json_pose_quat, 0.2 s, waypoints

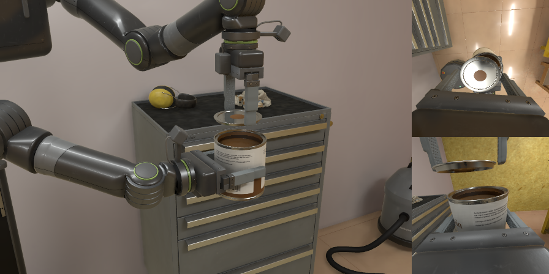R 685 99 94, 57 82 0, 82 -57 0, 99. L 671 105 198, 0 0 -100, 69 -72 0, 98. Camera 932 -539 395, -43 83 -34, 89 46 -1
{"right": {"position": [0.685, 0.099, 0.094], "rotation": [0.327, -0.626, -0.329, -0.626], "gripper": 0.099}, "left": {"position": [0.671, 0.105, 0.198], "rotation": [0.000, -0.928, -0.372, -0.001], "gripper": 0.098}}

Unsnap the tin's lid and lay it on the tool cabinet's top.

{"right": {"position": [0.684, 0.099, 0.096], "rotation": [0.328, -0.627, -0.325, -0.627], "gripper": 0.086}, "left": {"position": [0.679, 0.163, 0.188], "rotation": [-0.003, -0.927, -0.375, 0.000], "gripper": 0.086}}
